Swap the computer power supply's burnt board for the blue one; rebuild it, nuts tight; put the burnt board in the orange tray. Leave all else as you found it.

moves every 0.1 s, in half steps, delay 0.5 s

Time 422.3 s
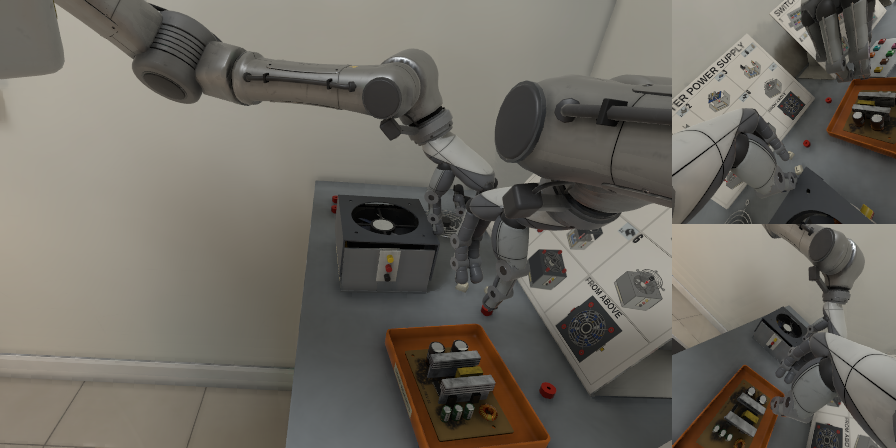C530 R547573339500600500479500598029t515528634i526573635m507573635r489544571e542499232 L553583385500600500407500537011t515471635i517435636m507453580r489457571e445533415

L502508496t501496500
L504492498t501495500
L500478498t501494500
L498470500t501494500
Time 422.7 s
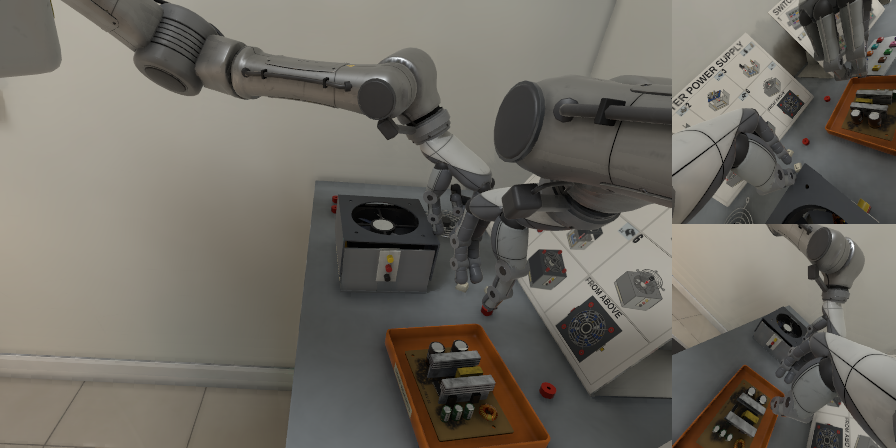C530 R547574340500600500479500598029t515528634i526573635m507573635r489544571e542499232 L552583386500600501407499537000t516465634i518443636m507453580r489457571e445531418

R496496500500500498500 L496474500t501495500
L496482500t500497500
Lt501492497i502508497m500500499r500500499
Lt501495498i501506498m500500496r500500497
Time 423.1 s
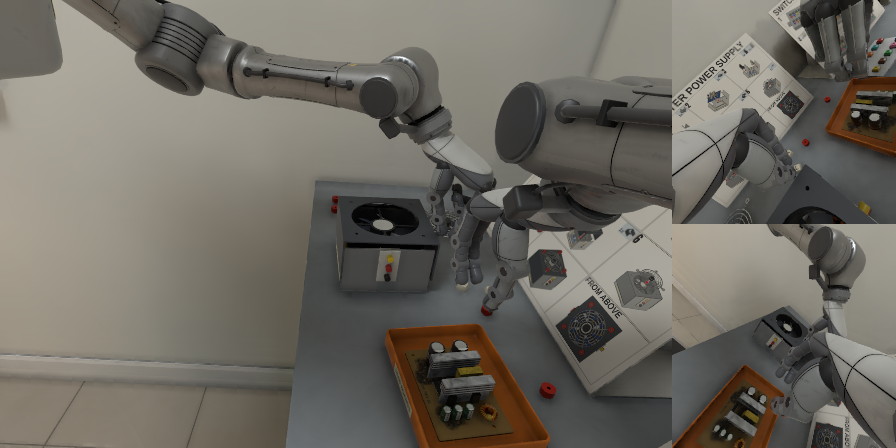C530 R548574339500600500479500598029t515528634i526573635m507573635r489544571e542499232 L553582385499600500407499537000t517461634i518445635m507453580r489457571e445531418

hold
L496498500m500500497r500500497
Lm500500497r500500497
Li501504499r500499497
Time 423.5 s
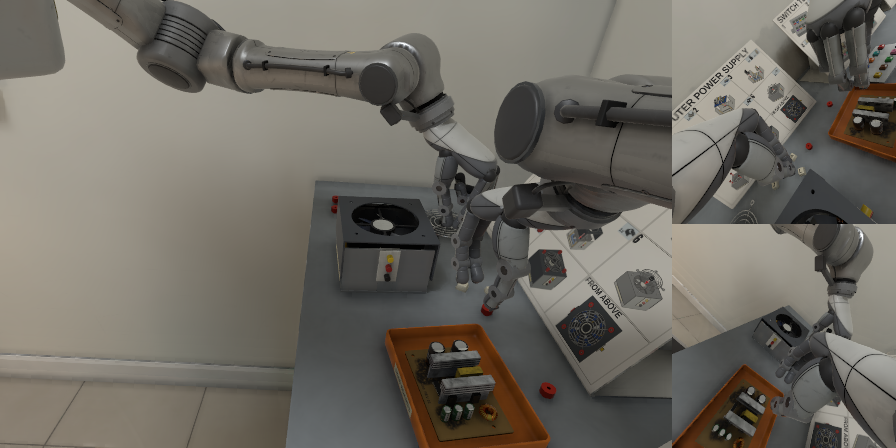C530 R548573339500600500479500598029t515528634i526573635m507573635r489544571e542499232 L553578385500600500407500537000t517457635i518444636m507453580r489457571e445530419

Lt501496499
hold
hold
hold
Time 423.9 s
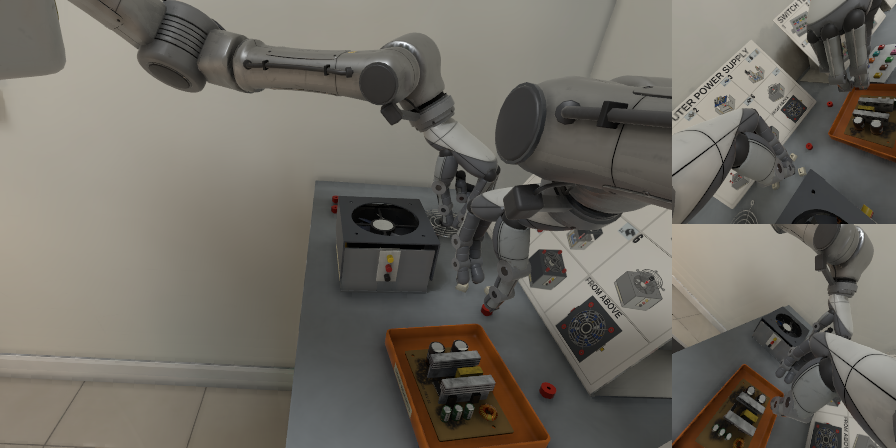C530 R548574339500600500479500598029t515528634i526573635m507573635r489544571e542499232 L553578385500600500407500537000t517457634i518445635m507452576r489457568e445530419

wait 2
L497498520
L498500542
R496498500 L499504562
L499506564t501496498
L498508550
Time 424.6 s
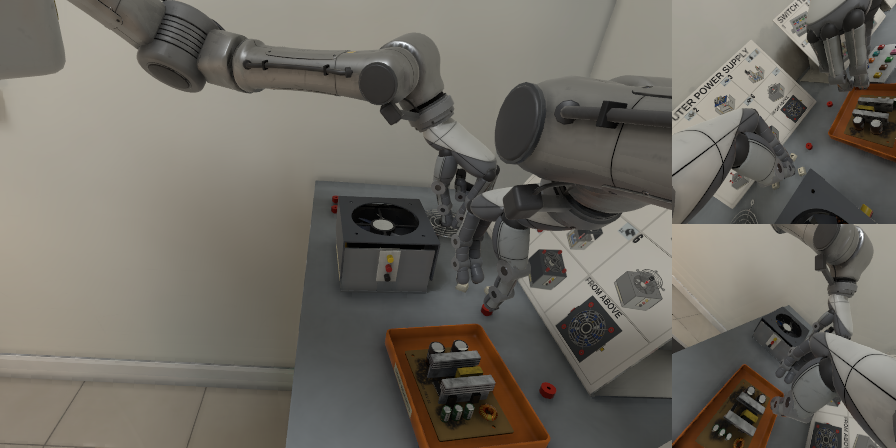C530 R548574339500600500479500598029t515528634i526573635m507573635r489544571e542499232 L553578385500600500407500537000t517458635i519445636m507452574r489456565e445530419

L497512530i501503499
L496516512t501496499
L496520504i500503499
L498520500i500503499
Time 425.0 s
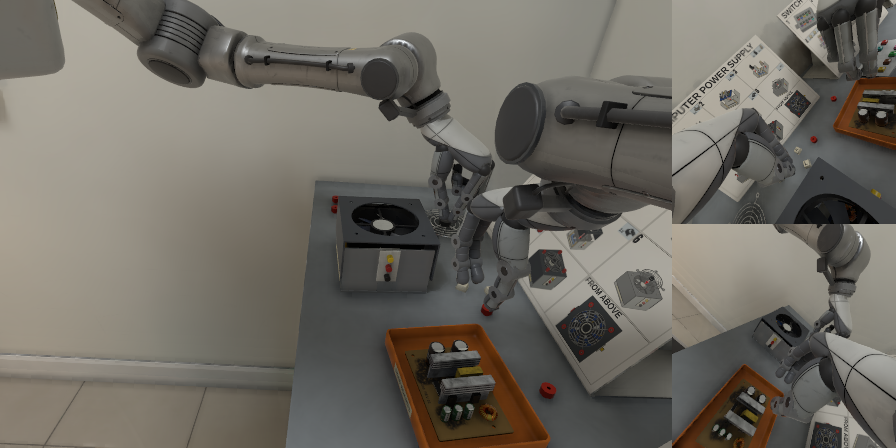C530 R548574339500600500479500598029t515528634i526573635m507573635r489544571e542499232 L553579393500600500407500537000t517458635i519445636m507452574r489456565e444528422

L498518500
L494510500
L490502500
L490498500
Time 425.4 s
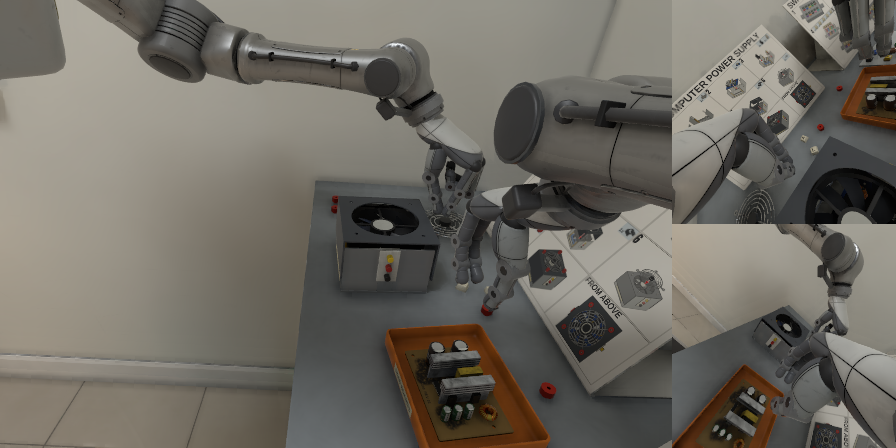C530 R548574339500600500479500598029t515528634i526573635m507573635r489544571e542499232 L553582400500600500407500537000t517458634i519445635m507452574r489456565e443527424

L490496498
L490498498
L490498500i500503499
L498494500t500497499
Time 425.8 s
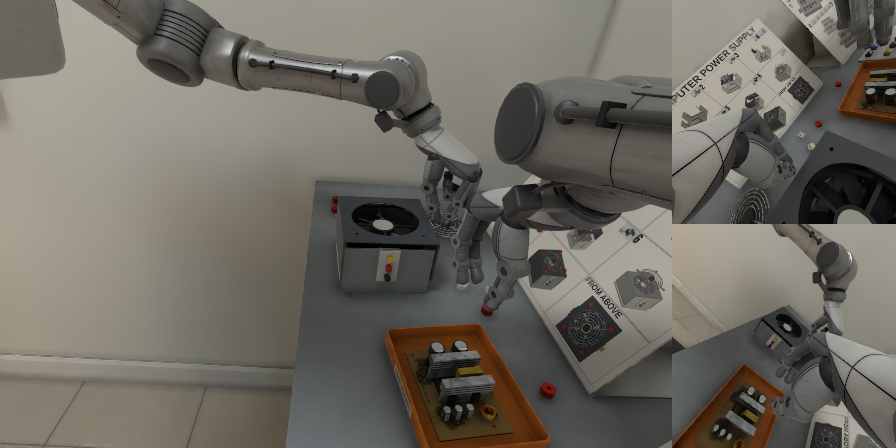C530 R548574339500600500479500598029t515528634i526573635m507573635r489544571e542499232 L553586400500600500407500537000t517458634i519445635m507452574r489456565e443529423

L504488500
L506476500i501503499
L502466500
L498466500
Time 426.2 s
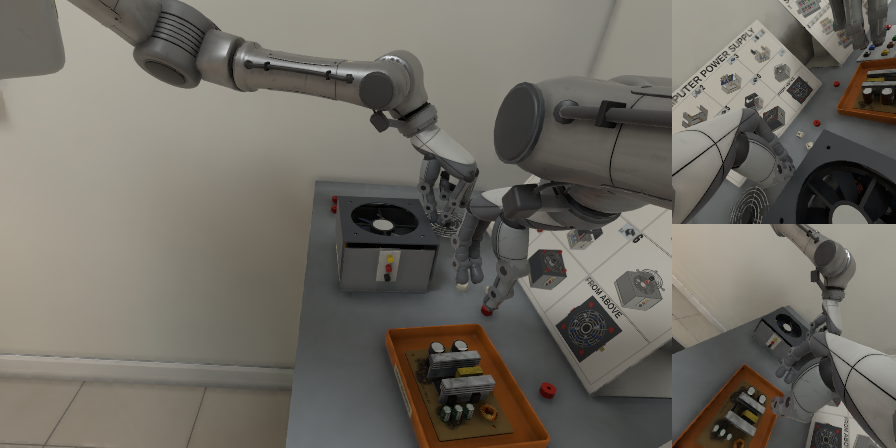C530 R547574339500600500479500598029t515528634i526573635m507573635r489544571e542499232 L551585400500600500407500537000t517458634i519445636m507452574r489456565e442529423

L496474500
L496484500
hold
hold
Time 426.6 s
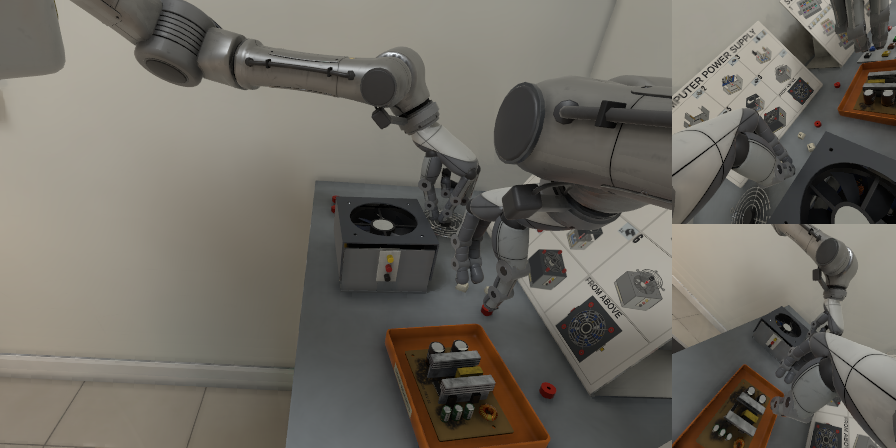C530 R548574339500600500479500598029t515528634i526573635m507573635r489544571e542499232 L552583400500600500407500537000t517458634i518445635m507452574r489456565e443528424

L498498500
hold
hold
hold
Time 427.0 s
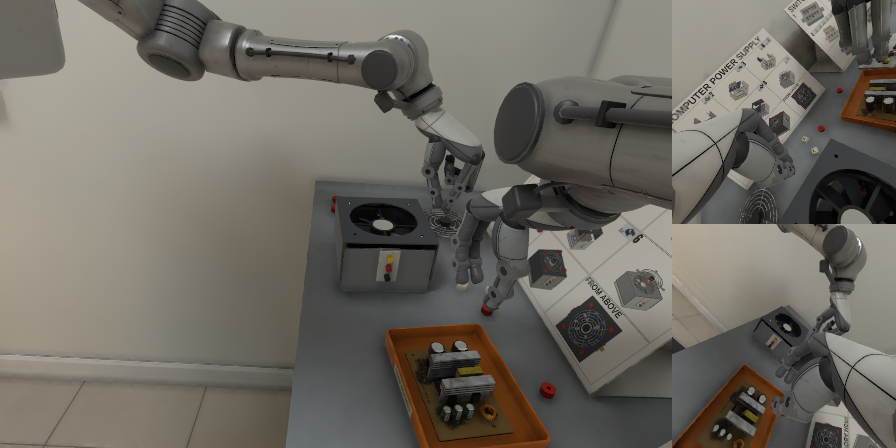C530 R547574339500600500479500598029t515528634i526573635m507573635r489544571e542499232 L552578400500600500407500537000t517458634i519445635m507452574r489456565e443527425

L483498485
L467498469
L448500448
L439500433
L431502429e462536494
L433502429
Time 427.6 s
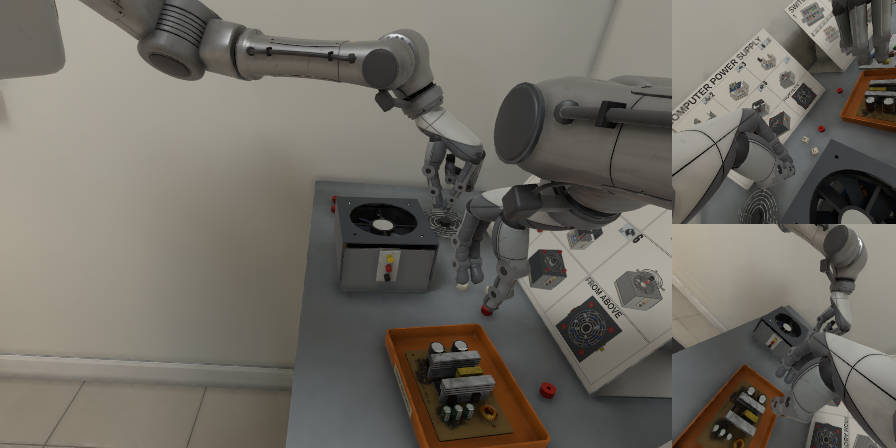C530 R548574339500600500479500598029t515528634i526573635m507573635r489544571e542499232 L552578400500600500407500537000t517458634i519445635m507452574r489456565e443527425

L440504438
L450506448
L465510465
L479514479
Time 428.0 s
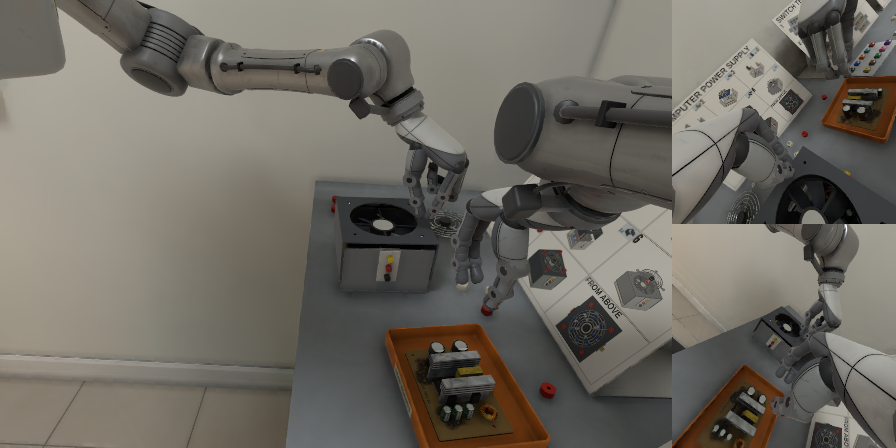C530 R547574339500600500479500598029t515528634i526573635m507573635r489544571e542499232 L542578389501600500407501537000t517458634i519445635m507452574r489456565e436533425

L490516492
L496518498
L498520500
L496518502
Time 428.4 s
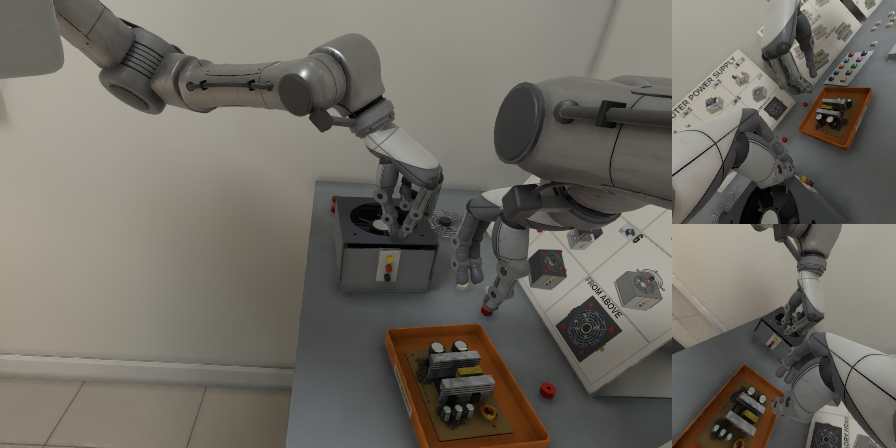C530 R547574339500600500479500598029t515528634i526573635m507573635r489544571e542499232 L530580376501600500407501537000t517458634i519445635m507452574r489456565e427541422

L496510504
L498502506
L498498508
L498498508
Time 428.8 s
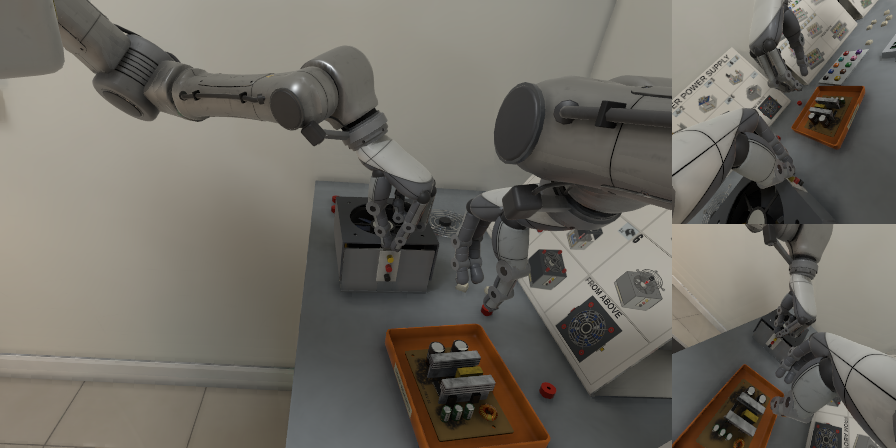C530 R548574339500600500479500598029t515528634i526573635m507573635r489544571e542499232 L529583375500600500407500537000t517458634i519445635m507452574r489456565e426543421

L498498508
L498498508
L496498508
Lt501493497i501507497
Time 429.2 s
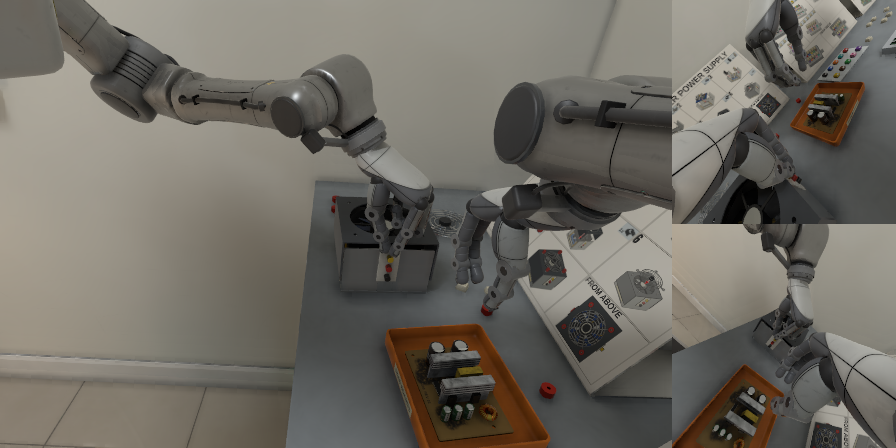C530 R547574339500600500479500598029t515528634i526573635m507573635r489544571e542499232 L529585376500600500407500537000t517458634i519445635m507452574r489456565e426543421

L498494498t500497499i500502499m500500498r500499499
L498488490m500500499r500500499
L498476490
L498466496
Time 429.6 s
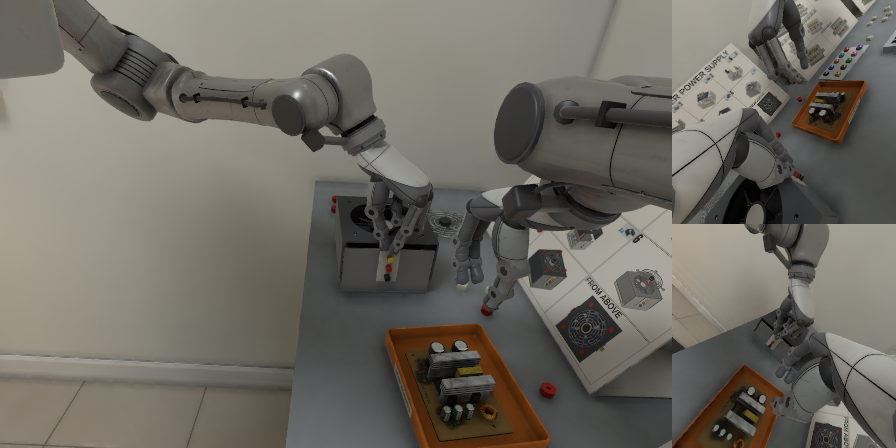C530 R548574339500600500479500598029t515528634i526573635m507573635r489544571e542499232 L529585378500600500407500537000t517458634i519445636m507452574r489456565e425543422

L498466500r500500501
L496474500m500500501
L496484500
hold
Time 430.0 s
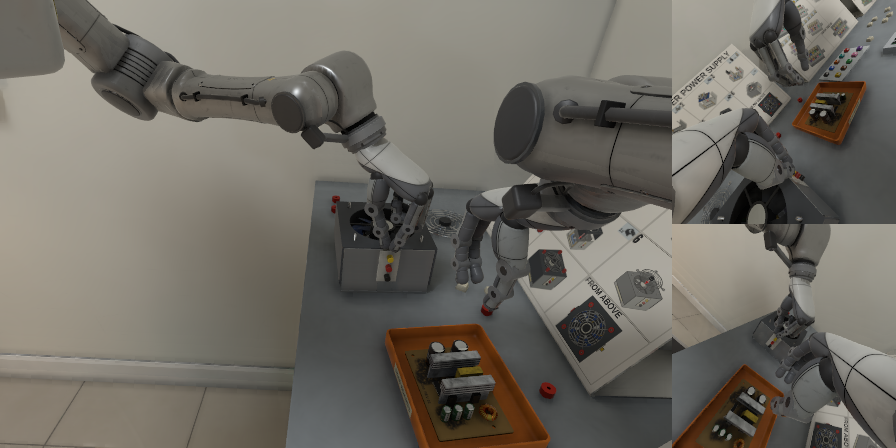C530 R548574339500600500479500598029t515528634i526573635m507573635r489544571e542499232 L529583377500600500407500537000t517458634i519445635m507452573r489455565e426542422

hold
L498498500
hold
hold
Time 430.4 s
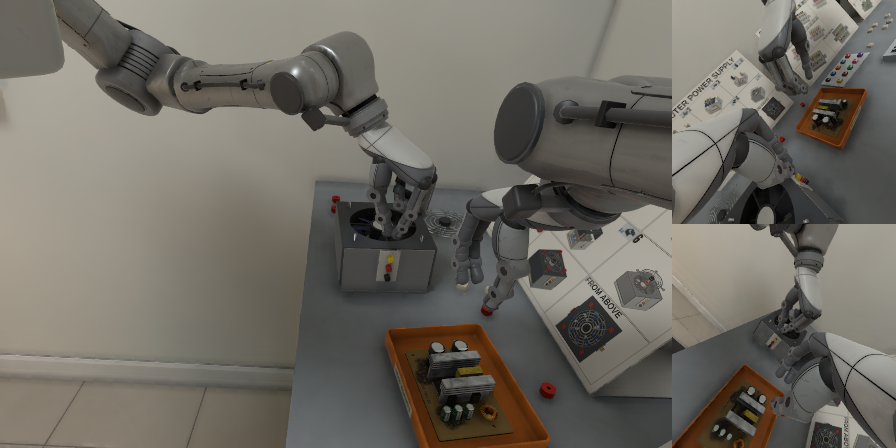C530 R548574339500600500479500598029t515528634i526573635m507573635r489544571e542499232 L529578377500600500407500537000t517458634i519445635m507452573r489455565e427541423

hold
L483492513t500500499i500499500
L467486529500498500500t498511500i498488502m500500503r500501502
L446478548500494500500t496522500i498475501m500501506r500501505
L431470561500492500500t496524500i498473500m500500506r500501505
L423468571500492500500m500500502
L421468573500494502500m500500501r500500502
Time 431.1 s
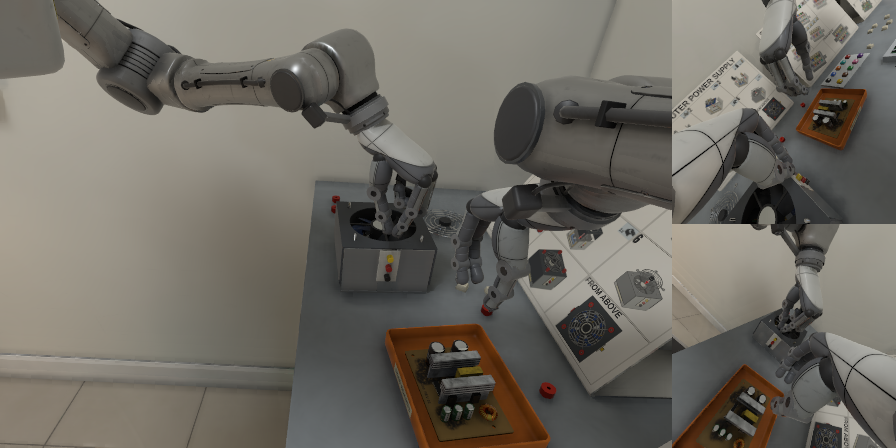C530 R548574339500600500479500598029t515528634i526573635m507573635r489544571e542499232 L529578377500600500407500537000t517458634i519445635m507452574r489455565e427541424

L421468573500494502500r500500501
L421466573500492502500
L421466573500492502500t500499501
L419466575500492502500i500501500
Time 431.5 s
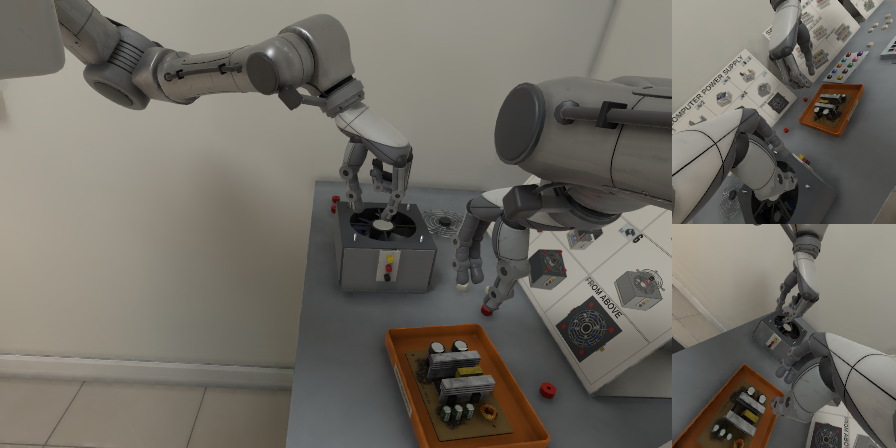C530 R548574339500600500479500598029t515528634i526573635m507573635r489544571e542499232 L519574386501600500406501534022t514476634i517423637m507453579r489456570e417541430

L419468575500492502500
L419468573500492502500
L419466573500494502500
L421466575500494500500
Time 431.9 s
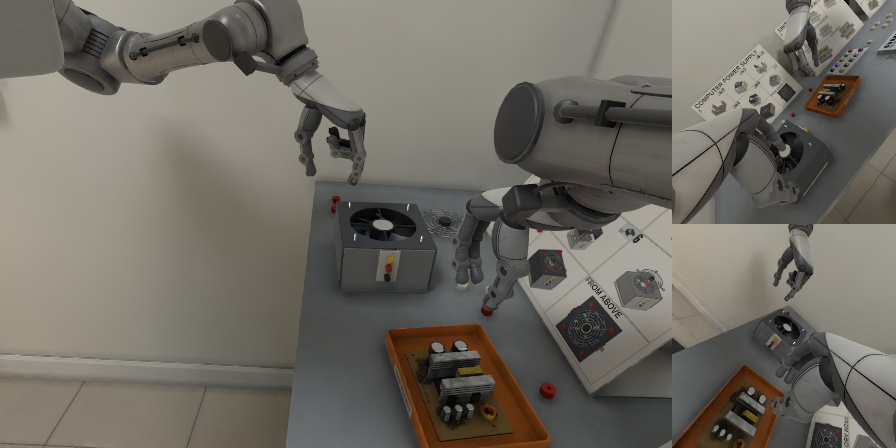C530 R548574339500600500479500598029t515528634i526573635m507573635r489544571e542499232 L504567401501600500404501529033t513483633i516415636m507453580r489457571e400538440

L421466575500492500500
L419468575500492502500
L419468573500492502500
L423466573500492500500
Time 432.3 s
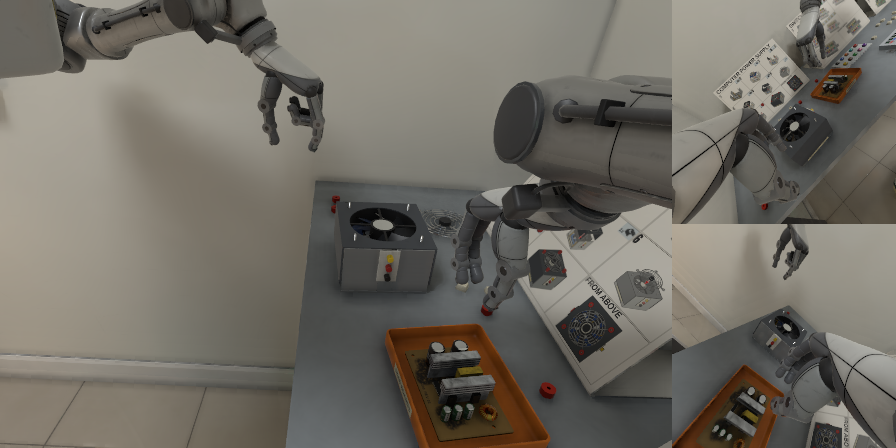C530 R547574339500600500479500598029t515528634i526573635m507573635r489544571e542499232 L487561416500600500403500523032t513482634i516416636m507453580r489457571e381531448

L423468571498492500500
L427470567500494502500
L436474557500494502500
L448478546500494502500
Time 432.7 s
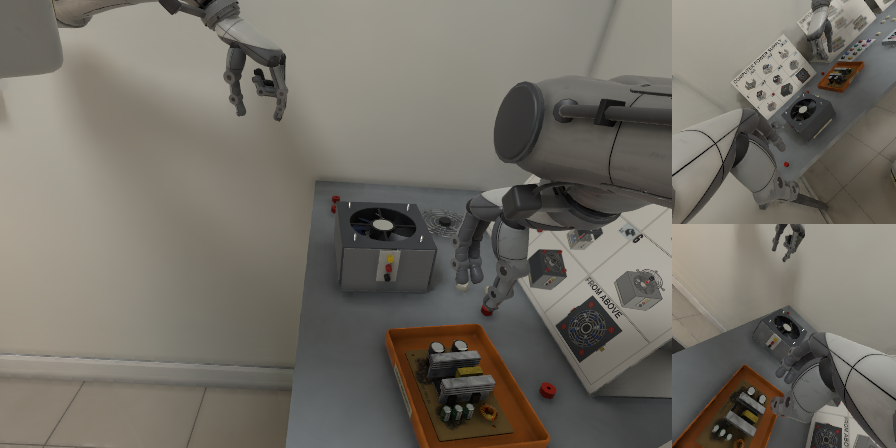C530 R547574339500600500479500598029t515528634i526573635m507573635r489544571e542499232 L471554432500600500402500518032t513482634i516416636m507453580r489457571e361520453

L463484533
L477488521500498500500
L488494510
hold
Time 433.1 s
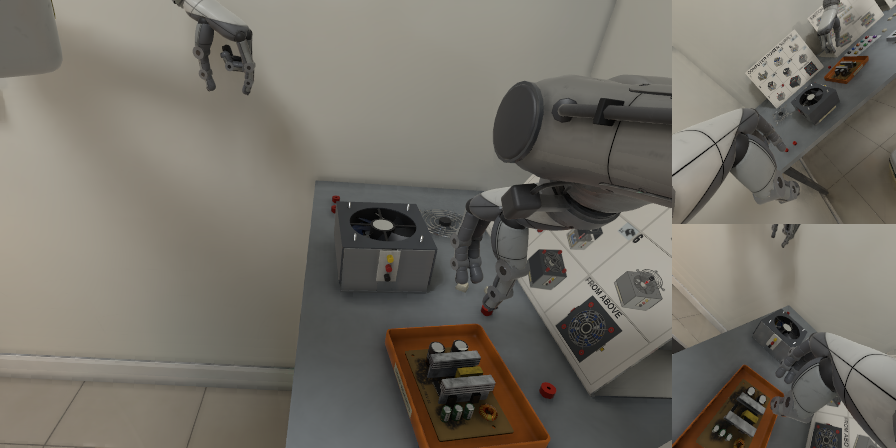C530 R547573340500600500479500598029t515528634i526573635m507573635r489544571e542499232 L455547447501600500401501513032t513482634i516416636m507453580r489457571e343505453

hold
hold
hold
hold
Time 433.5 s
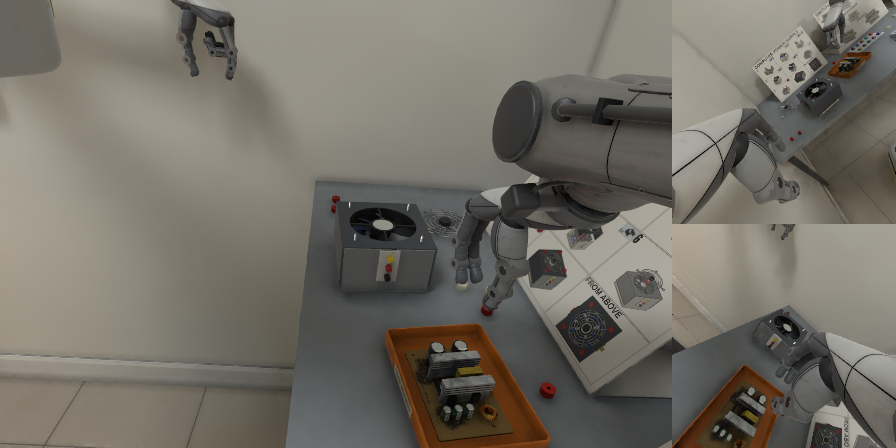C530 R547573340500600500479500598029t515528634i526573635m507573635r489544571e542499232 L447544454500600500401500510032t513482634i516416636m507453580r489457571e335496452

L500500498
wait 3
R503500518500502500500t500499500m500501500
R506502540500504500500
R511502567502506500500
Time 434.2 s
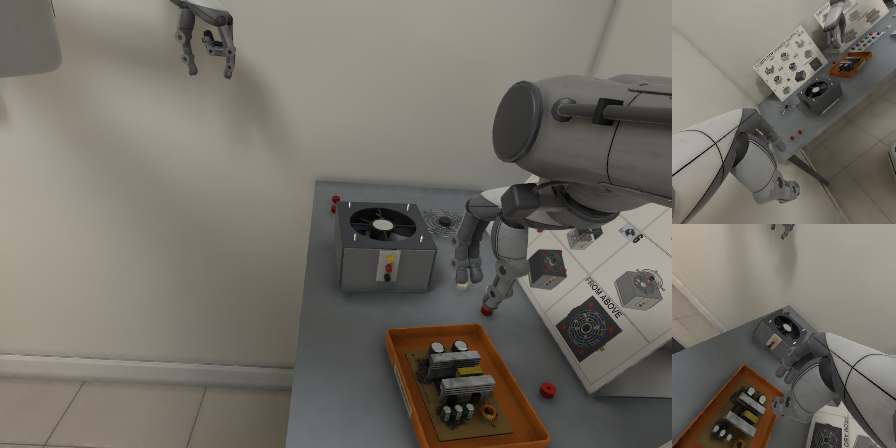C530 R547573340500600500479500598029t515528634i526573635m507573635r489544571e542499232 L447544455500600500401500510032t513482634i516416636m507453580r489457571e335495452

R517502585502508500500
R520502599502508500500
R520502603502510500500
R518502603502510500500
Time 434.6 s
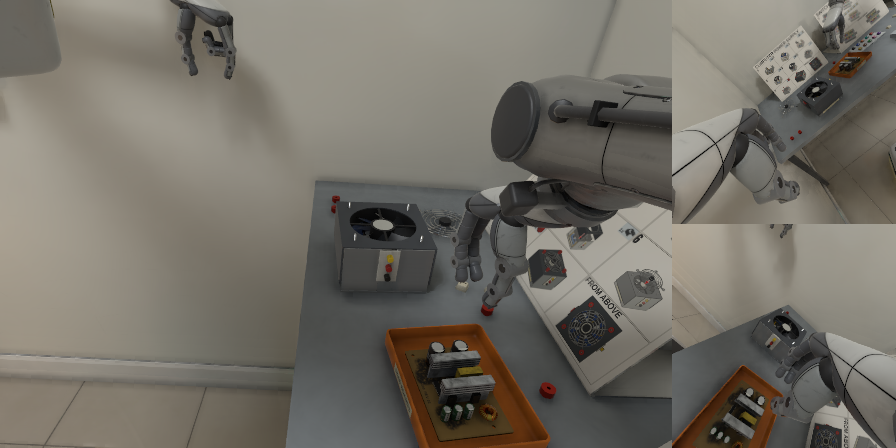C530 R548574342500600500480500598029t515528634i526573635m507573635r489544571e542500233 L447544455500600500401500510032t513482634i516416636m507453580r489457571e335496452

R518502603502510498500
R520502603502510498500
R520502605502510498500
R520502603502510498500
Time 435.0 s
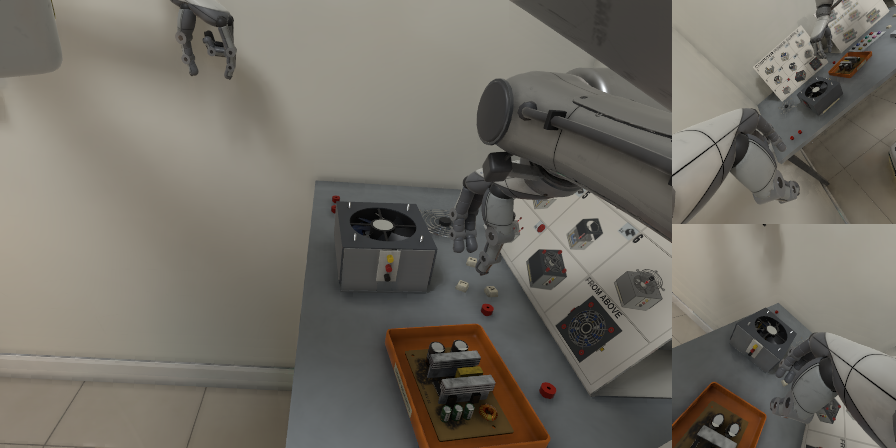C530 R552575360500600501485499599030t515528634i526573635m507574635r489544571e546514247 L447544455500600500401500510032t513482634i516416636m507453580r489457571e335496452

R520502603504510498500
R520502603504510498500
R520504603504510498500
R520504603502510498500
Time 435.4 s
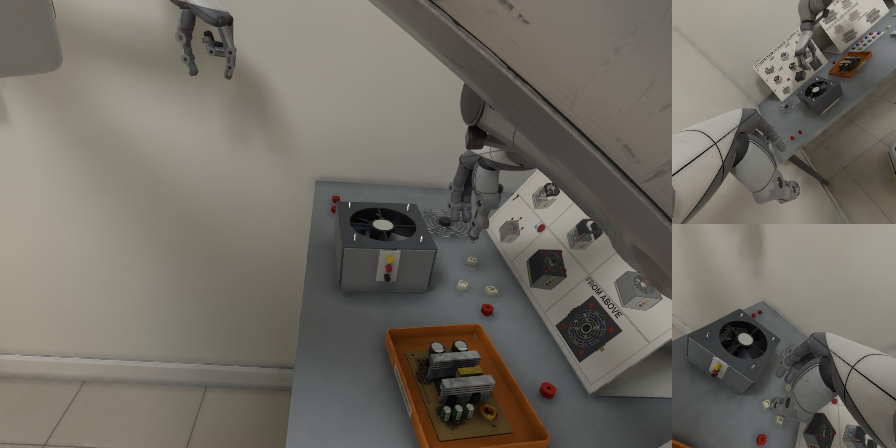C530 R556576382499600501493499600030t515528634i526573635m507574635r489544571e549525267 L447544455500600500401500510032t513482634i516416636m507453580r489457571e335496452

R520504603502510498500
R522502601504510498500
R522508599504510498500
R519530587504510498500
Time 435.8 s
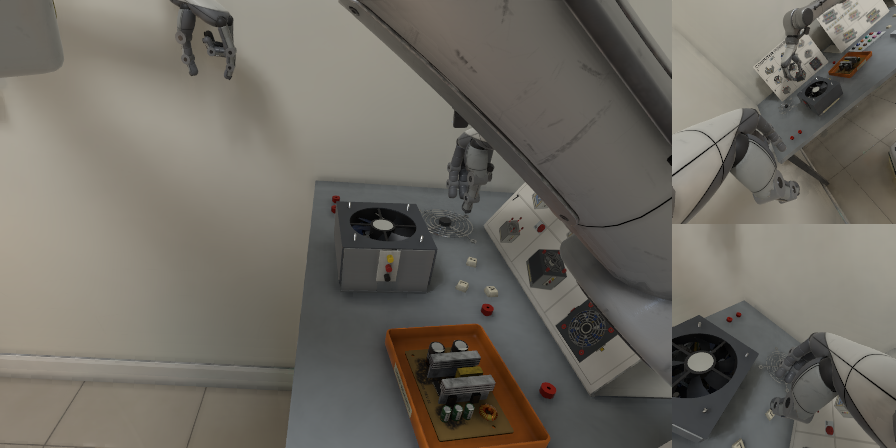C530 R560577405499600502499498600030t515528634i526573635m507574635r489544571e550531289 L447544455500600500401500510032t513482634i516416636m507453580r489457571e335495452

R513552569502512498500
R509566536502512498500
R504566512504508496500
R502556496504506496500
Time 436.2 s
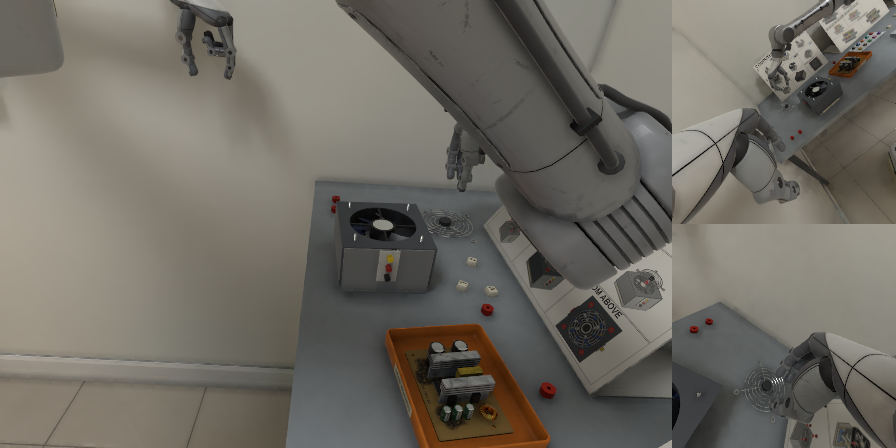C530 R565578427499600503506497600030t515528634i526573635m507574635r489544571e549532311 L447544455500600500401500510032t513482634i516416636m507453580r489457571e335495452

R502538492502504498500
R502522492
R500510496
hold
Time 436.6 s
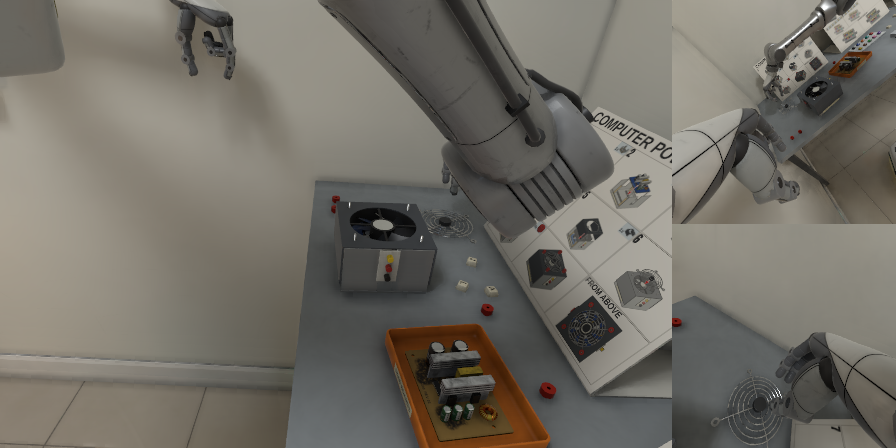C530 R567589440500600503513497599030t515528634i526573635m507574635r489544571e543532328 L447544455500600500401500510032t513482634i516416636m507453580r489457571e334495452

hold
hold
hold
hold
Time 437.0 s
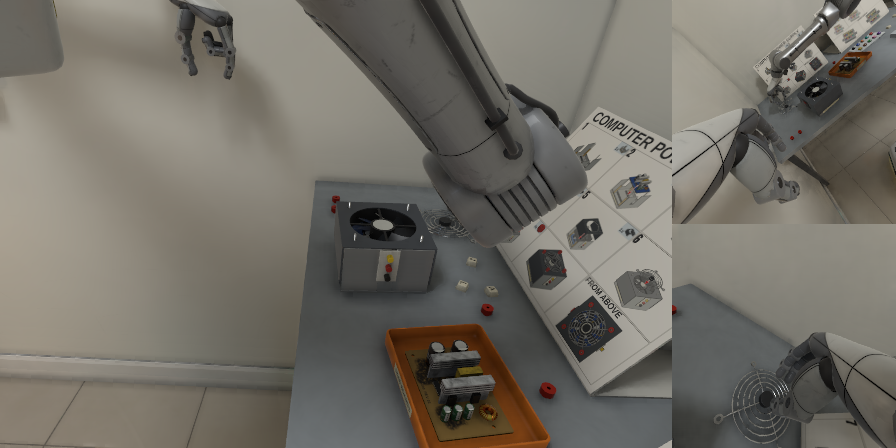C530 R568596439501600504515496599030t515528634i526573635m507574635r489544571e539535329 L447544455500600500401500510032t513482634i516416636m507453580r489457571e334495451

hold
R500518496500502500500
R500538496500504500500
R500542496502504500500
R500534496
R500528496500502500500
R500522496
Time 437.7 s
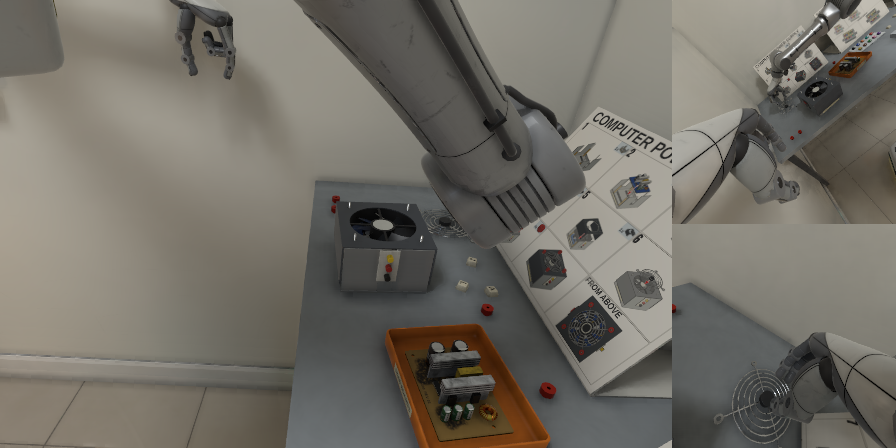C530 R568596439501600504515496599030t515528634i526573635m507574635r489544571e539536329 L447544455500600500401500510032t513482634i516416636m507453580r489457571e334495451

R500510498
hold
Ri500501500
Ri500502500m500501501
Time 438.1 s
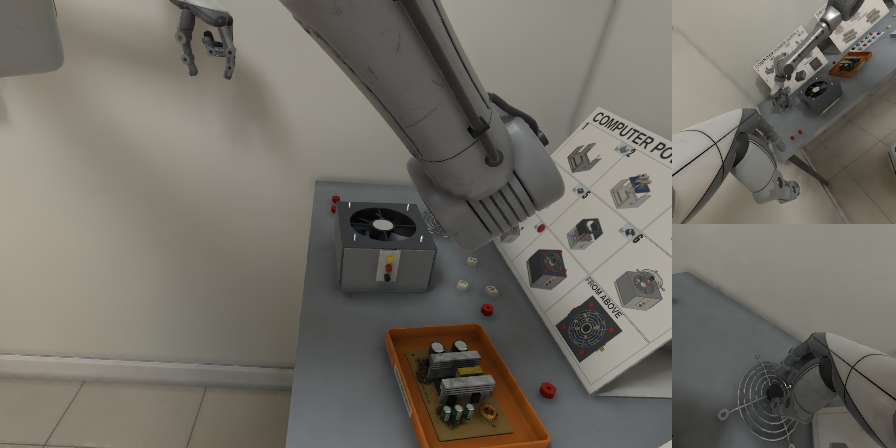C530 R568604439501600505518495598030t515528634i526573635m507574635r489544571e536538330 L447544455500600500401500510032t513482634i516416636m507453580r489457571e334495452

Rt500502500i500499500m500500501
Rt501505500i500496500m500496501
Rm500493500
Rt500501500i500496500m500496500
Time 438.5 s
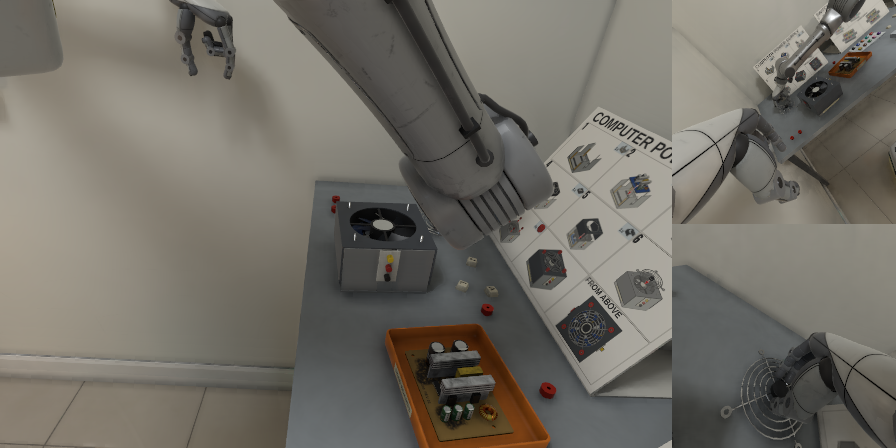C530 R568607439501600504518496598029t515528634i526573635m507573635r489544571e535538332 L447544455500600500401500510032t513482634i516416636m507453580r489457571e334495451

Rt500498500i500496500m500495500
Ri500496500m500495500
Rt500503500i499500500m500499500
Rt501509498i499499499m500500499r500500499
Rt502514497i499498499m499498498r500500497
Rt501509498m499498499
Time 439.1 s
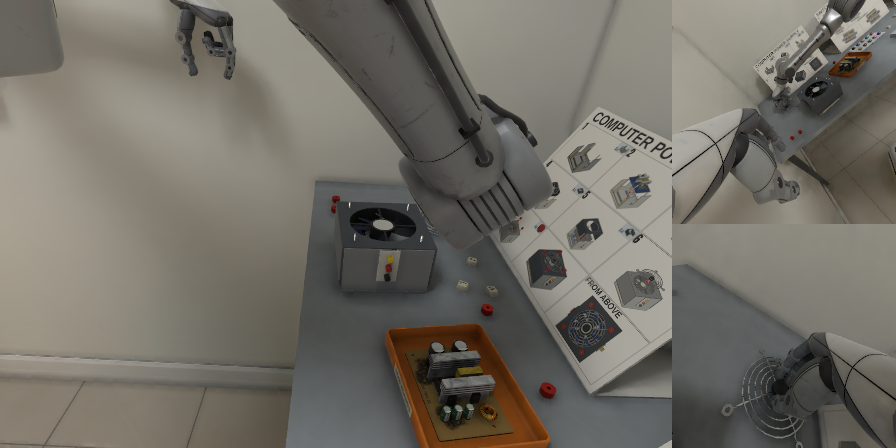C530 R568608439501600504518496598022t515531634i526568635m507569635r489544571e535538332 L447544455500600500401500510032t513482634i516416636m507453580r489457571e334495452

R500496498t500508498i500496499m499496498r500500497
R500484496t500507499i500495499r500500497
R500468496t500507499r500500497
R500446496502498500500t500507498r500500497
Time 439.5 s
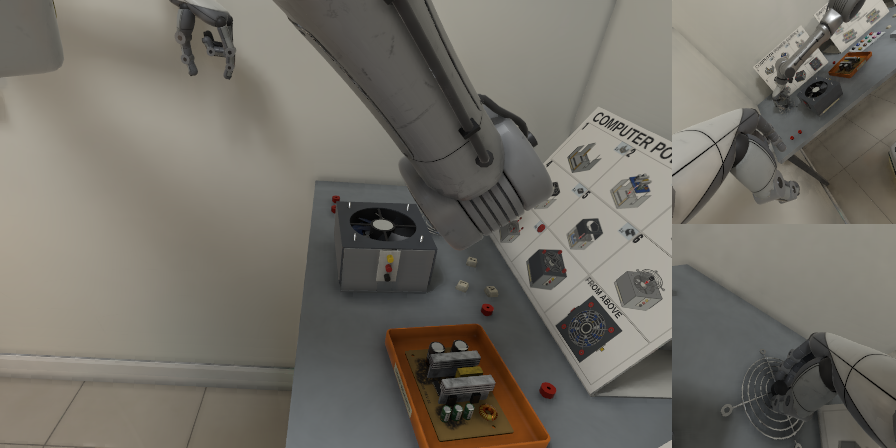C530 R568608439501600504518496598020t515531634i525567635m507568635r489544571e535538332 L447544455500600500401500510032t513482634i516416636m507453580r489457571e334495452

R500426498502496500500t500508498i499496499r500501497
R498408496500494500500t500509498r500501497
R492398492500492500500t500510497i499495498r500501497
R473412471500492502500t500511497m500496499r500501497
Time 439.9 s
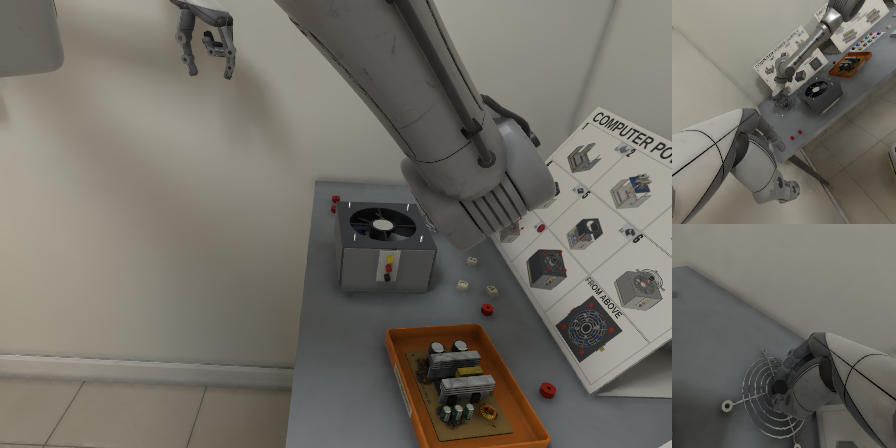C530 R568605439501600504518496598019t515532635i526567635m506567635r489544566e535538330 L447544455500600500401500510032t513482634i516416636m507453580r489457571e334495452

R450436448500492502500t500511497i499494498m500495499
R433466427498492502500t500510497r500501499
R423488421498492502500t500510497r500501499
R421502419498494502500t500510497
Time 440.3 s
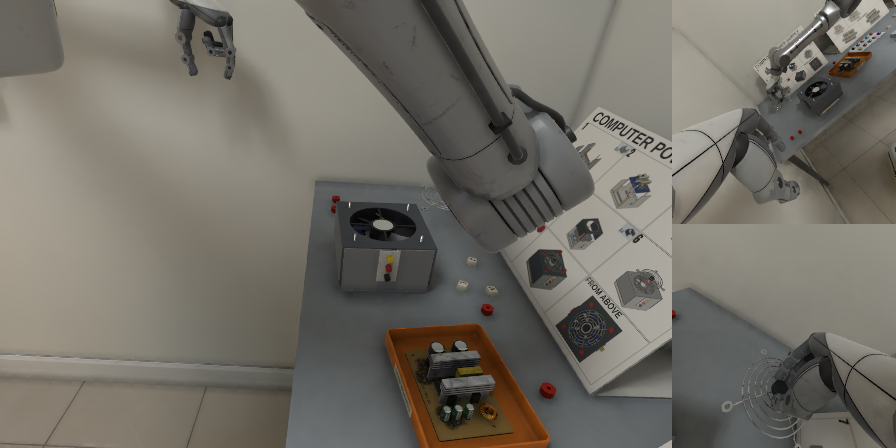C530 R567587438501600505514495599019t516532634i526567635m506567635r489545563e541534326 L447544455500600500401500510032t513482634i516416636m507453580r489457571e334495451

R419504419500494502500t500511497
R421504419498492502500t500511497
R423504423498492502500t500511497
R431504429498494502500t500511497
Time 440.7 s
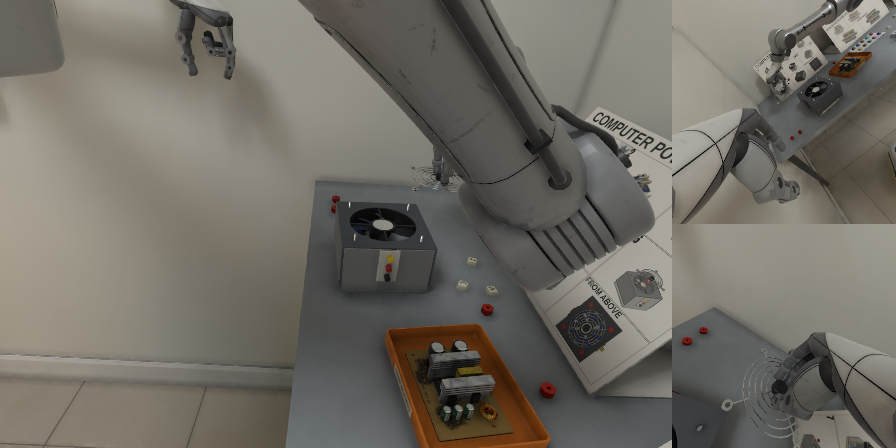C530 R557578428501600505510495599019t516533634i526567635m506567635r489546561e544536315 L447544455500600500401500510032t513482634i516416636m507453580r489457571e334495451

R440504440500494502500t499511497
R458502456t499511497
R471502471t499511497
R483502483t499509498i499495499m500496499
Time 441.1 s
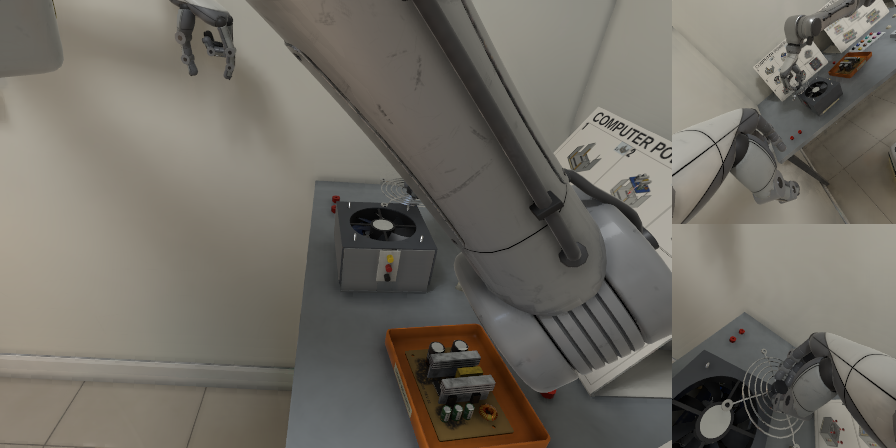C530 R541579412501600505505495600019t516533634i526567635m506567635r489546560e540542299 L447544455500600500401500510032t513482634i516416636m507453580r489457571e334495452

R492500492498498500500t499507498i499496499m501497499
Rt499507499
R498498496t499507498
Rt499507498r500500501
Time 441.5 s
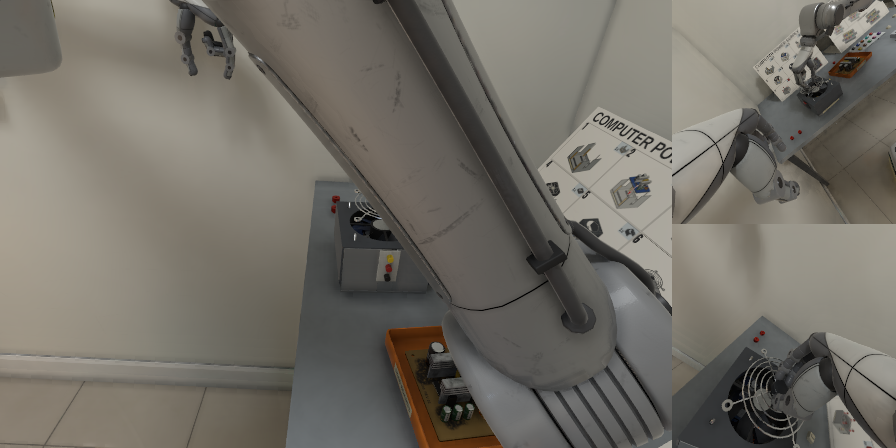C530 R530579401500600505502495600019t516533634i526567635m506567635r489546560e536546287 L447544455500600500401500510032t513482634i516416636m507453580r489457571e335495452

Rt499508498
Rt499508498
Rt499508498
Rt499508498
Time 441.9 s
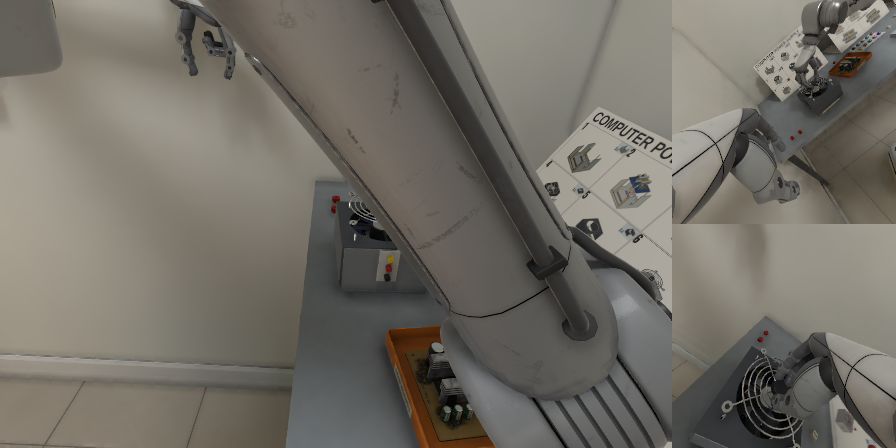C530 R528579399500600504501496600019t515532634i526567635m507567635r489546560e535546286 L447544455500600500401500510032t513482634i516416636m507453580r489457571e335495452

Rt499508498
Rt499508498
Rt499508498
Rt499508498
Rt499508498
Rt498508498
Rt498508498
Rt498508498
R500500498t498508498
R500508498502494498500t498508498
R502516498502490496500t498508498
R502516498502492496500t498508498
R502514498502494498500t498508498
R500512498t498508498
